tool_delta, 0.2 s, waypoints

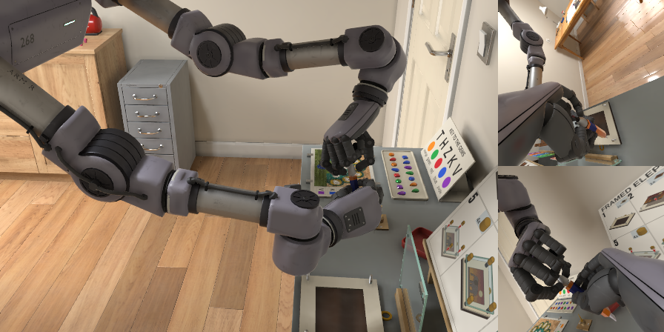R 188 519 833, 16 26 95, 95 -30 -8, 8, tips 15 34 124, 21 58 125, 5 57 125, -12 43 56, -28 40 51. L 182 495 844, 22 92 -33, 94 -11 32, 7, tips 14 -30 108, 22 -61 109, 5 -44 70, -11 -40 63, -27 -37 57. Base. Camera 712, -1 49 87, 100 3 0

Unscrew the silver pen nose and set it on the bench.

R500500500500500500492t505535483i498482492m500480488r500499500l500500500 L500499499501501519493t501495500i499504500m500501504r500500504l500500502 B500500501
